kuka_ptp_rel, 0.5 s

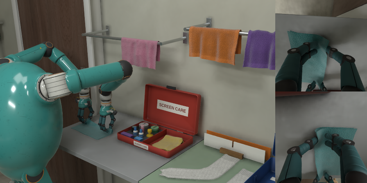R joints 99 42 -108 100 91 -56 -104, 430 -98 29, 0 1 -100, -100 0 0, 19, tips 0 -19 145, 12 17 147, -12 17 146. L joints 107 39 -119 98 -81 47 74, 436 95 30, 0 0 -100, 100 0 0, 19, tips 0 19 145, 12 -18 147, -12 -18 147. Torso joints 477. Base. Camera -823 -1491 846, 70 64 -31, 67 -74 -4

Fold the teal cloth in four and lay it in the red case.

R: PTP_REL {A1 1.80, A2 1.69, A3 1.42, A4 1.43, A5 1.90, A6 -2.00, A7 -0.75}
R: GRIP(26.3)
R: SET_thumb({thumb_x 0.0, thumb_y -0.9, thumb_z 0.1})
R: SET_index({index_x 0.0, index_y 2.0, index_z 0.1})
R: SET_middle({middle_x 0.0, middle_y 0.9, middle_z 0.1})
L: PTP_REL {A1 1.97, A2 1.70, A3 1.26, A4 1.17, A5 1.95, A6 2.05, A7 -1.18}
L: GRIP(26.4)
L: SET_thumb({thumb_x 0.0, thumb_y 1.1, thumb_z 0.0})
L: SET_index({index_x 0.0, index_y -1.1, index_z 0.0})
L: SET_middle({middle_x 0.0, middle_y -1.1, middle_z -0.1})
